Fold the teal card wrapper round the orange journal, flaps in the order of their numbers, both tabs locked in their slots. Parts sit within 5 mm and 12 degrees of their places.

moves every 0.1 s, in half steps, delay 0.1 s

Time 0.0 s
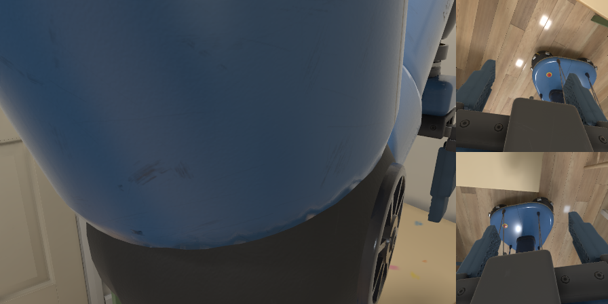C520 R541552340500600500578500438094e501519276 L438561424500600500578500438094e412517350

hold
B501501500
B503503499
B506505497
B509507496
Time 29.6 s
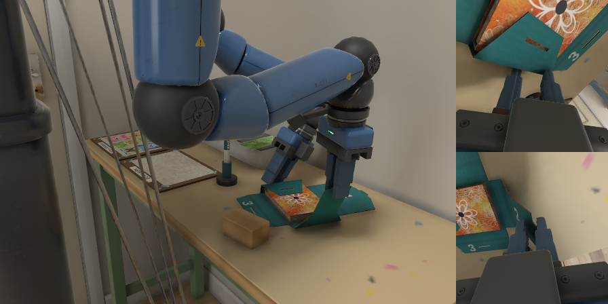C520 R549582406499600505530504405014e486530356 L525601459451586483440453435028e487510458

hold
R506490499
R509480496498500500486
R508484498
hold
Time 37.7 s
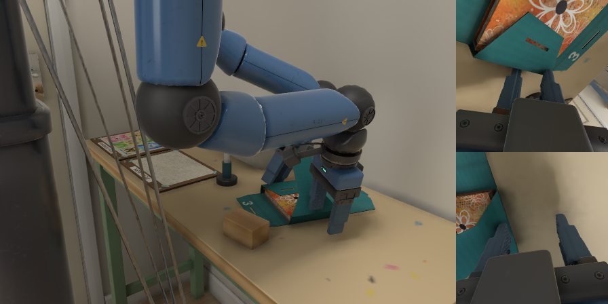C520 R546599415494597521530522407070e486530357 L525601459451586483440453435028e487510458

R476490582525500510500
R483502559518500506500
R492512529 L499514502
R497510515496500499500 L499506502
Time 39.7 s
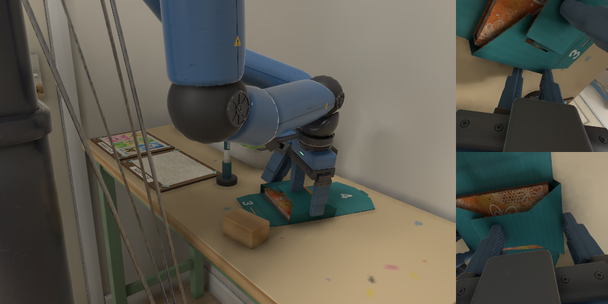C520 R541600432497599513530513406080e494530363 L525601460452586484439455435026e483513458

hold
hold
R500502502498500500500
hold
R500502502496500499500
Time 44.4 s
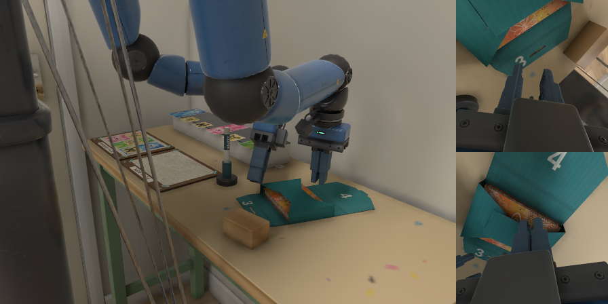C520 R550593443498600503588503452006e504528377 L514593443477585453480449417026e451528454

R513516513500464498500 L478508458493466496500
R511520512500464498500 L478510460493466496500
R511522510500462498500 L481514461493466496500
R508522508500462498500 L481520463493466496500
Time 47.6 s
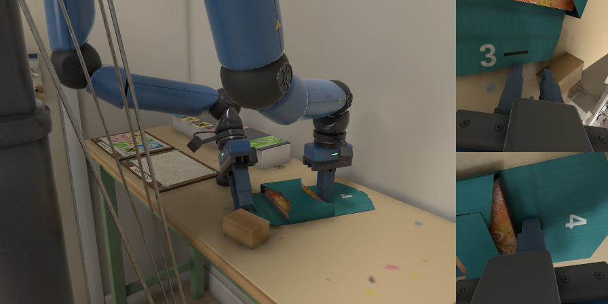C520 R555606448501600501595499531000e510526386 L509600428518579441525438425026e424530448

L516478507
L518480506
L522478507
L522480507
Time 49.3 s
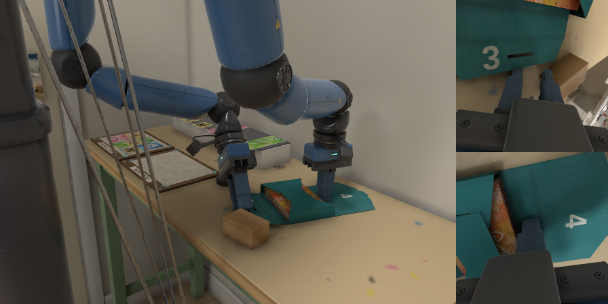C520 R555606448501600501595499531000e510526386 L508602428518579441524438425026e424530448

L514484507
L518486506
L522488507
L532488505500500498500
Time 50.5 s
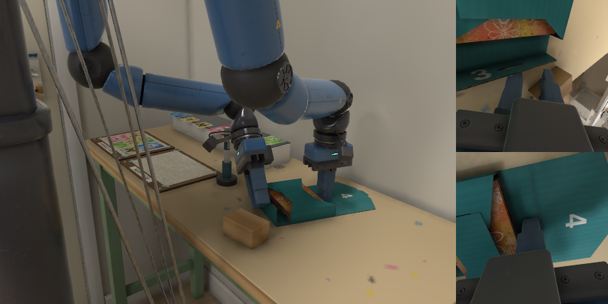C520 R555606449501600501595498531000e510526386 L517600428519577439519437425026e432530449

L500512508497494505500
L502504508497496503500
L503496505
L505490505
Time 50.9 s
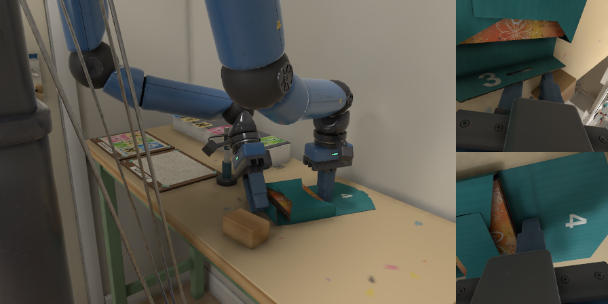C520 R555606449501600501595499531000e510526386 L517602429519576438523435427026e433530450

L507486504
L510486506
L512488505
L514490505
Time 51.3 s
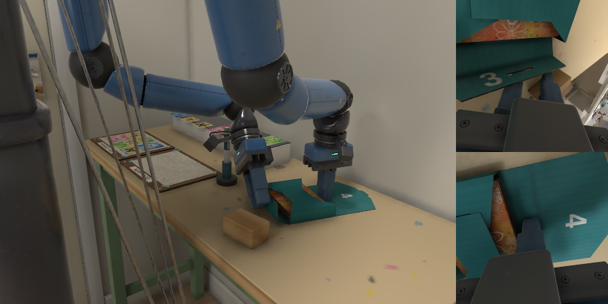C520 R555606449501600501595499531000e510526386 L518600429519576438523435427026e433530450

L516494507500498500500
L520498508499494504500
L524502507498488509500
L529502508497478513500
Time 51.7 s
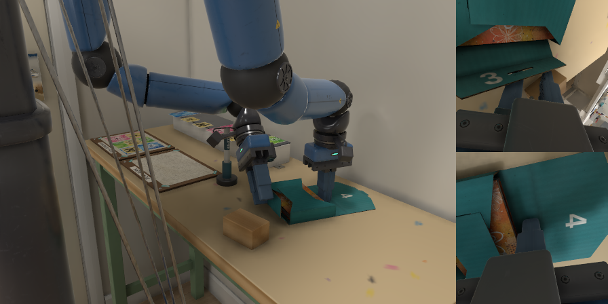C520 R555606449502600501595498531000e510526386 L519598430518576438526435428025e435530450

L526502506494472520500
L519500504493470524500
L515500503491470525500
L511502502493470522500
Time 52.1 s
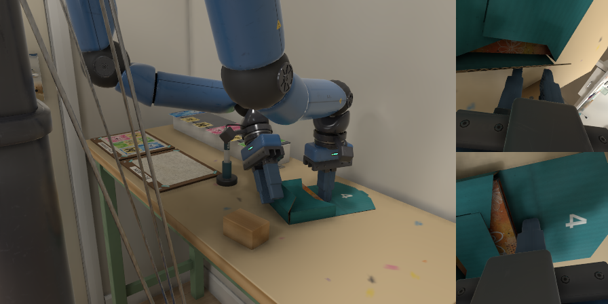C520 R555606449501600501595499531000e510526386 L524598431519577439548438438026e438530451

L509504502494474520500
L504512501496490509500
L502520501500502498500
L500518502501504496500
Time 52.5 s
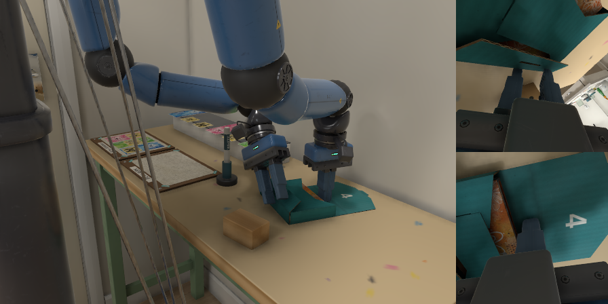C520 R555606449501600501595499531000e510526386 L526599431519576438565443450026e440530451

L498512500
L500512500
hold
hold
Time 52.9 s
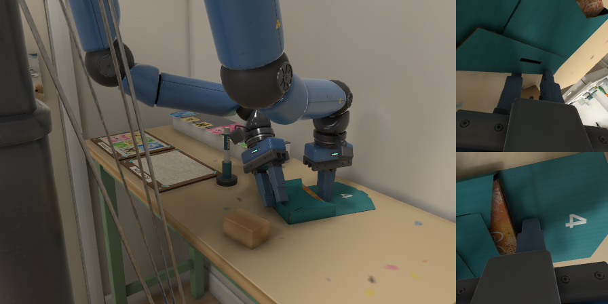C520 R555606449501600501595498531000e510525386 L526600431521576438563441449027e440530451

R495504497
R500494498499502502537
R529492510499500502500
R561494523501500504540
R574500528501500504540
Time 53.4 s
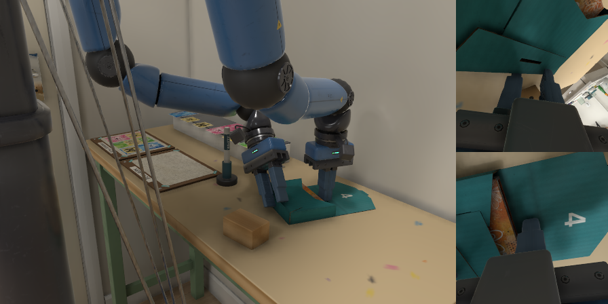C520 R557605449500600500595500531000e512525387 L526600431521575438563441449027e440530451

R572502528499500502540
R559500523499498502540
R541500515499498502540
R522502507500500500528
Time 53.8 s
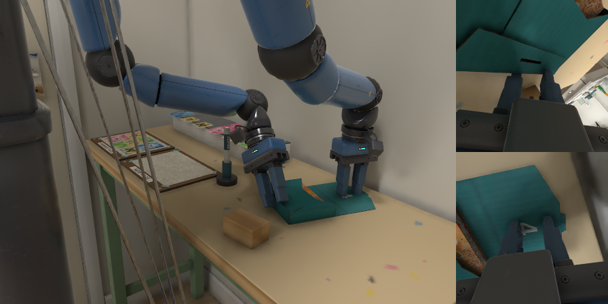C520 R572605455498600500595502532038e525516398 L526600431520575438563441449027e440530451

hold
R502500500500500500500
hold
R500502500
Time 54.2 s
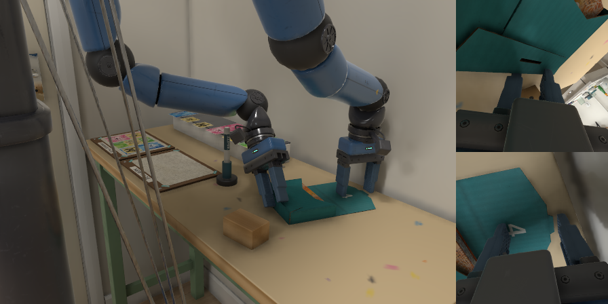C520 R575605455497600500595503532066e528514401 L526600431521575438563441449027e440530451

R498508499
R497512497
R495508495
R493504496499500502500
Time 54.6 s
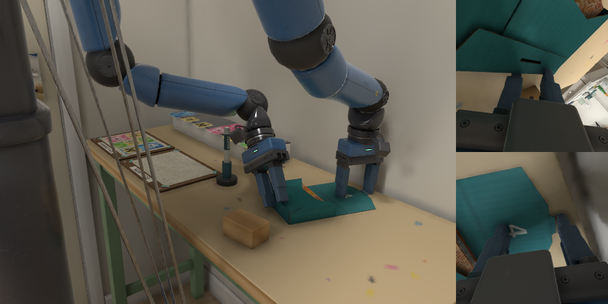C520 R574606455498600500595502532065e528514401 L526600431521575438563441449027e440530451

R495502497
R498498499
R498492499
R495486497
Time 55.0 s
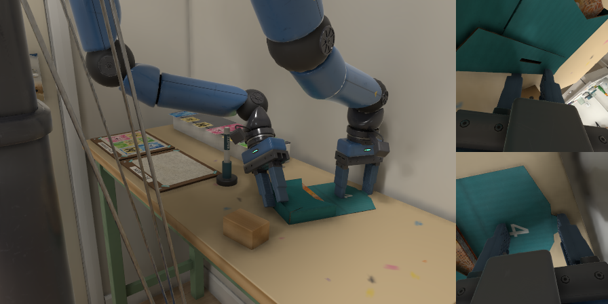C520 R574606455497600499595503532066e527515400 L526600431520575438563441449027e440530451

R493478497
R491470496
R491462496500500500500
R489458496
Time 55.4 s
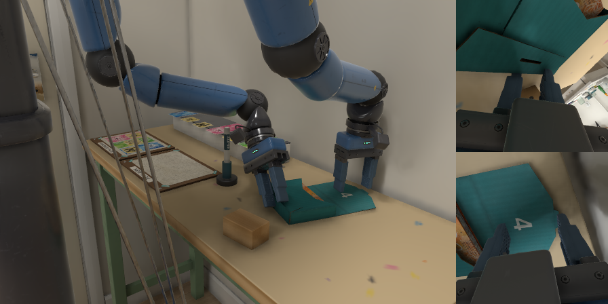C520 R572601454497600499595503532066e525517397 L526600431520575438563441449027e440530451

R482460494
R477460491
R473462490500500500500
R473468490
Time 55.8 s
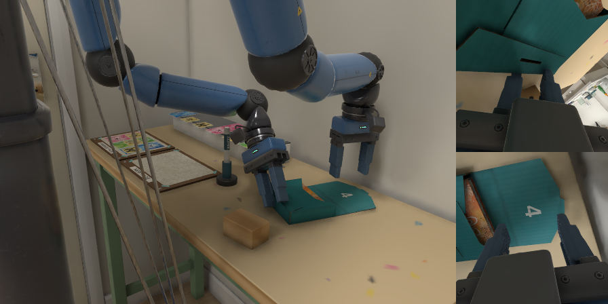C520 R568591453497600500595503532066e519521392 L526600431521575438563441449027e440530451

R482482494
hold
hold
R504500501500500500460
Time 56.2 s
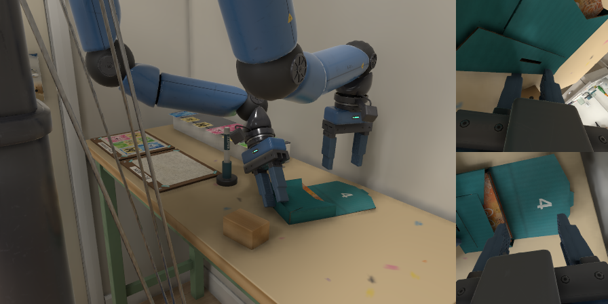C520 R564587451498600500595502532066e516523389 L526600431521575438563441449027e440530451

R502500501500500500460
R502502500500500500460
hold
hold
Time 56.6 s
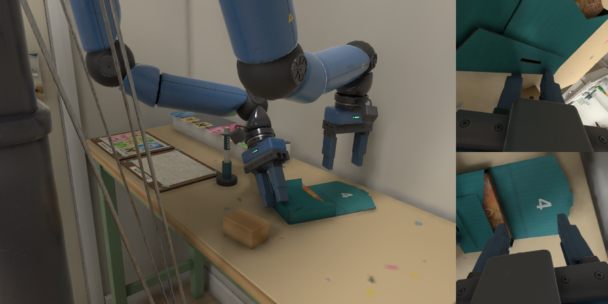C520 R564587451498600500595502532066e516523390 L526600431521575438563441449027e440530451

R500500502500500500460
hold
hold
hold
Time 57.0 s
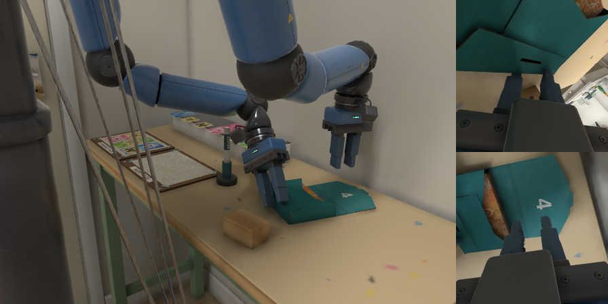C520 R564587451498600500595502532026e516523389 L526600431521575438563441449027e440530451

hold
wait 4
R504502501
hold
hold
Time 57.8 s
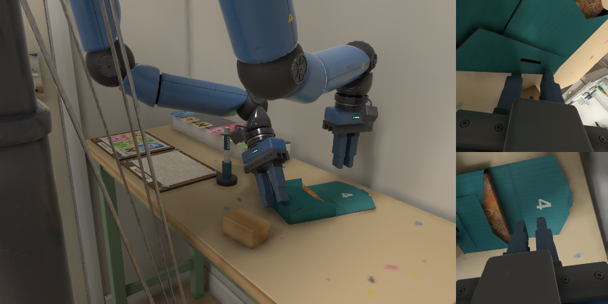C520 R565587451498600500595502532015e516523390 L526600431521575438563441449027e440530451

hold
R502500501500500500540
R502500501500500500540
R502500500500500500540
R500502500500500500540
R500502500500500500530
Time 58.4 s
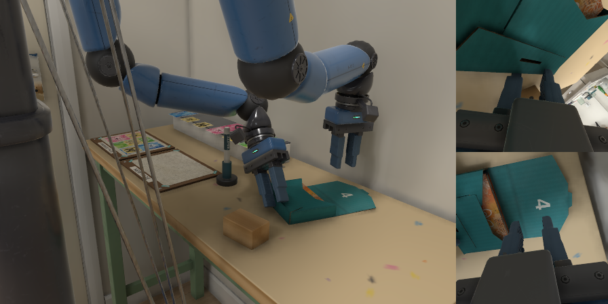C520 R565587451498600500595502532036e516523390 L526600431521575438563441449027e440530451

hold
hold
R502500501
R520512508
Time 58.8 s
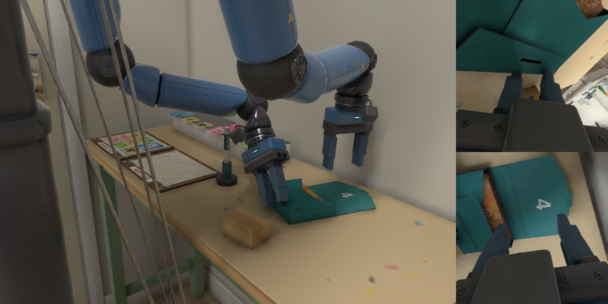C520 R565587451498600500595502532066e516523390 L526600431521575438563441449027e440530451

R550532519
R556552520
R538562514
R518560506
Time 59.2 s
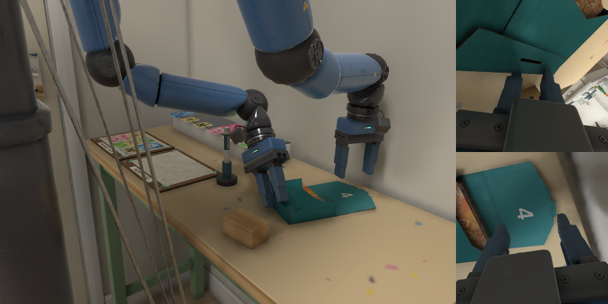C520 R573595455498600500595502532066e523519395 L526600431521575438563441449027e440530451

R507546503500500500500
R504530501
hold
hold
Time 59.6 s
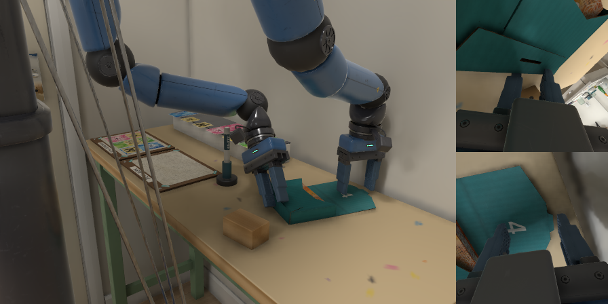C520 R575604455497600499595503532066e528514400 L526600431521575438563441449027e440530451

hold
R498510499
R495518497500500502500
R493512497
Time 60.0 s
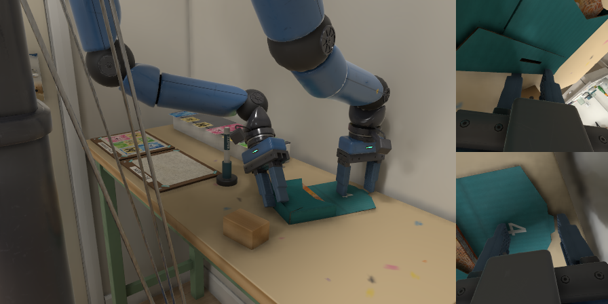C520 R575605455497600499595503532066e528514400 L526600431521575438563441449027e440530451

R493502497
R494496499
R494492499
R493480497
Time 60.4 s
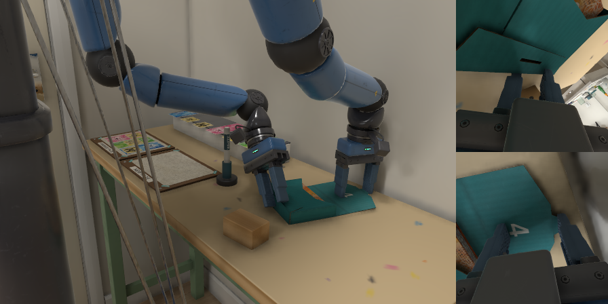C520 R574605455497600500595502532066e527515400 L526600431520575438563441449027e440530451

R491470496
R486464495
R482460492
R475458490
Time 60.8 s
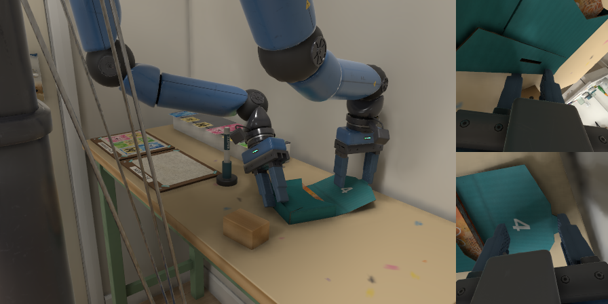C520 R573598454498600500595502532067e524518396 L526600431520575438563441449027e440530451

R471458488499500502500
R466462487
R466468487499500502500
R477482491
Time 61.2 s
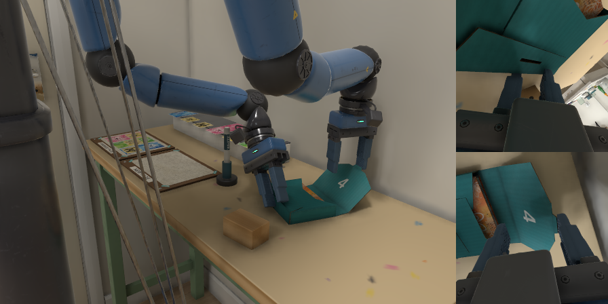C520 R567588452498600500595502532066e518522391 L526600431521575438563441449027e440530451

hold
hold
R502500500500500500460
R500500500500500500460
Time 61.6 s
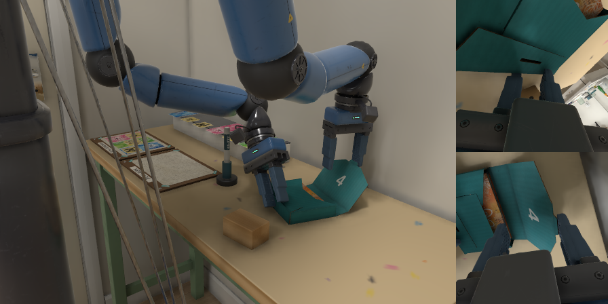C520 R565587451498600500595502532066e516523389 L526600431521575438563441449027e440530451

R500500500500500500460
hold
R502502501500500502460
R500502502499500502466
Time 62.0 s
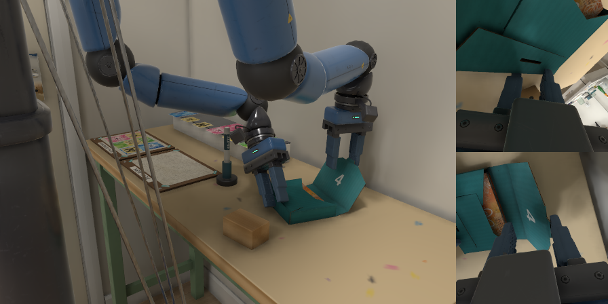C520 R564587451498600500595502532040e516523389 L526600431521575438563441449027e440530451

hold
R500502500500500500500
hold
R502500500
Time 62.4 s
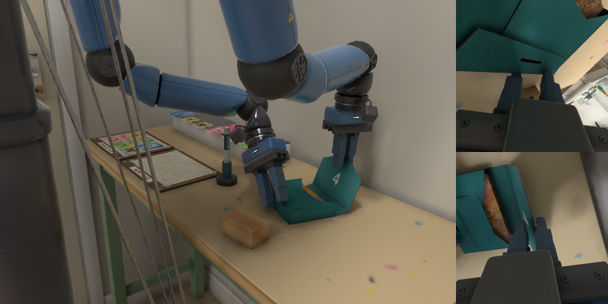C520 R564587451497600500595503532014e516523390 L526600431521575438563441449027e440530451

hold
hold
hold
R507486503
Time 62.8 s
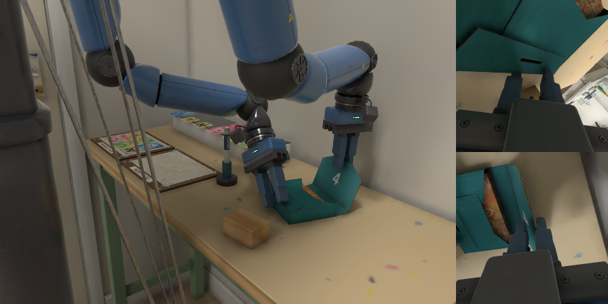C520 R564587451497600500595503532014e516523390 L526600431521575438563441449027e440530451

R511474504500500502486
R509480504
hold
R500500500498500500500
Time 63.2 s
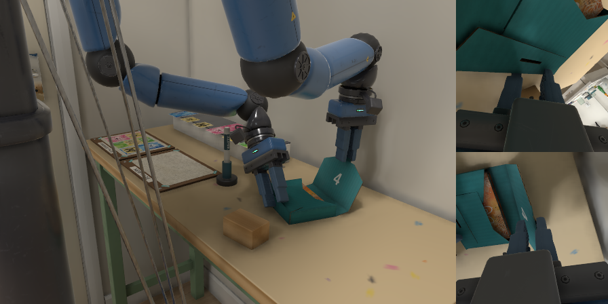C520 R566583452497600500595503532014e517523390 L526600431521575438563441449027e440530451

hold
hold
R504502501501500498500
R514508505505500485500
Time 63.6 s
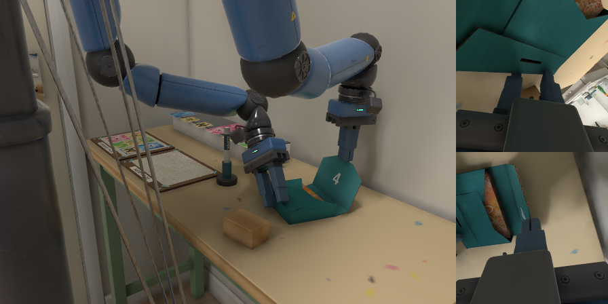C520 R566583452497600500595503532000e517522391 L526600431521575438563441449027e440530451

R523512509510500471500
R527516508512500464500
R527518508514500462500
R525520509514500462500
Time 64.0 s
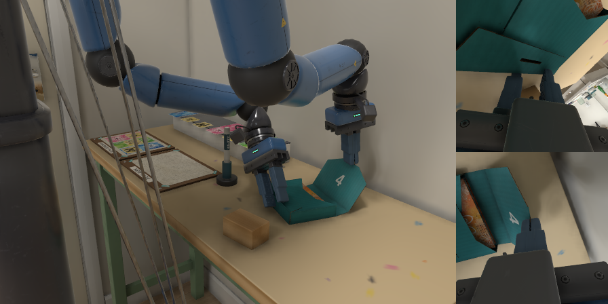C520 R571586453518598507593481531000e513525387 L526600431521575438563441449027e440530451

R525522509512500462500
R523524509512500462500
R522526507512502462500
R520528506512502462500
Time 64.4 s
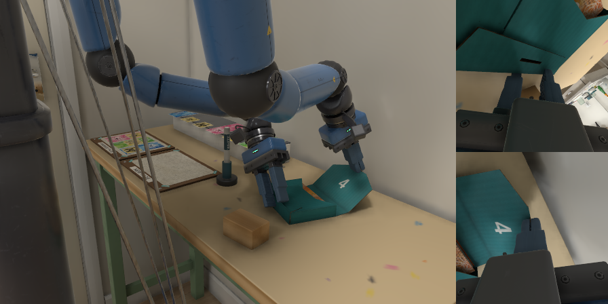C520 R575591455545588516583452528000e506528381 L526600431521575438563441449027e440530451

R518528506512500462500
R514530505512500462500
R512528505511500467512
R507520504508500480500
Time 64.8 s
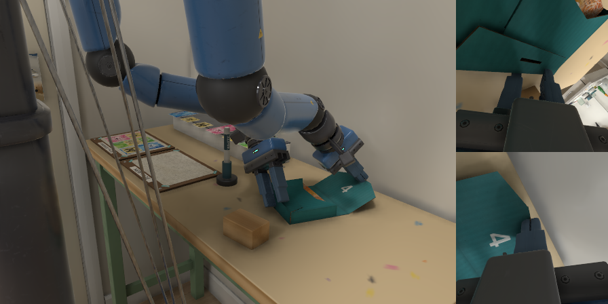C520 R579597456568570523566429522000e502529377 L526600431521576438563441449027e440530451

hold
hold
R502500500499500502500
R506492499493500516500
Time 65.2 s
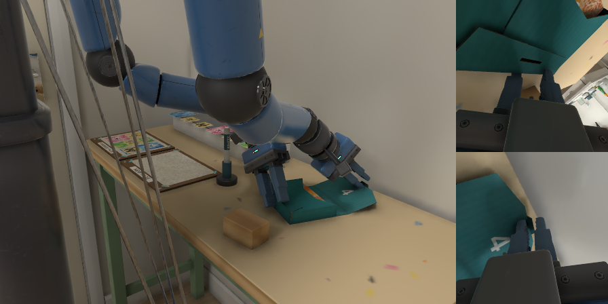C520 R579598456572565524562424520012e502529378 L526600431521575438562441449027e440530451

R510484500488500529500
R509478504488500536500
R505478503488500538488
R505484503488500536500
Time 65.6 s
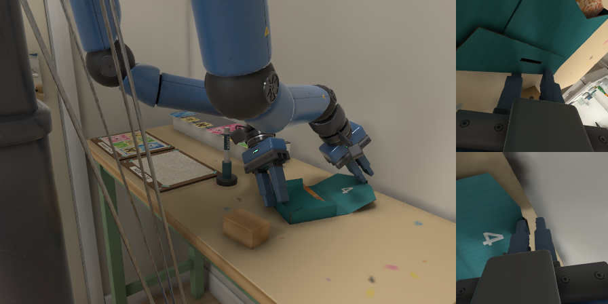C520 R580595456556581519577441525012e505528380 L526600431521575438562441449027e440530451

R507494503489500531500
R509506504491500523500
R514514505495500515500
R515526505498500509500
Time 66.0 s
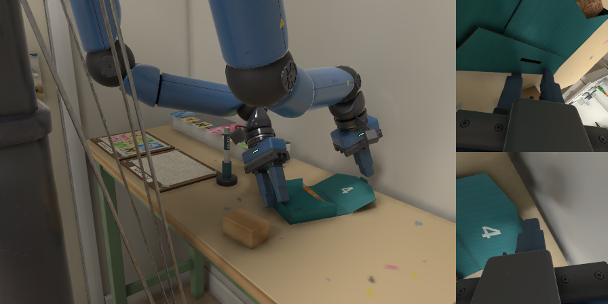C520 R582594457538592513587460529000e512525386 L526600431521575438562441449027e440530451

R513534503
R500528500499500502500
R489514496499500504500
R482492494497500507500
